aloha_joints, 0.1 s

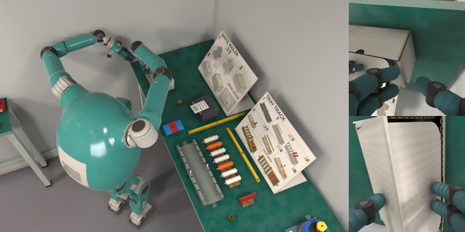R joints 109 5 -87 54 79 -79 -72, 553 130 132, 36 -10 -93, -77 54 -36, 52, tips 0 -33 145, 12 36 146, -12 35 146. L joints 47 78 -37 94 -68 50 67, 545 292 143, 40 -60 -69, 65 72 -25, 18, tips 0 19 145, 12 -17 146, -12 -17 147. Torso joints 469. Base. Camera -516 -834 1614, 47 36 -81, 58 -81 -2
[0.828, 1.363, -0.653, 1.647, -1.180, 0.865, 1.167, 0.14, 0.000, 0.019, 0.145, 0.012, -0.017, 0.146, -0.012, -0.017, 0.147, 1.905, 0.092, -1.514, 0.948, 1.376, -1.380, -1.261, 0.41, 0.000, -0.033, 0.145, 0.012, 0.036, 0.146, -0.012, 0.035, 0.146, 0.469, 0.000, 0.000, 0.000]

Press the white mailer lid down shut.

[0.828, 1.362, -0.653, 1.647, -1.180, 0.864, 1.166, 0.14, 0.000, 0.018, 0.145, 0.012, -0.017, 0.146, -0.012, -0.016, 0.147, 1.895, 0.077, -1.535, 0.925, 1.353, -1.374, -1.260, 0.35, 0.000, -0.031, 0.145, 0.012, 0.031, 0.146, -0.012, 0.029, 0.146, 0.469, 0.000, 0.000, 0.000]
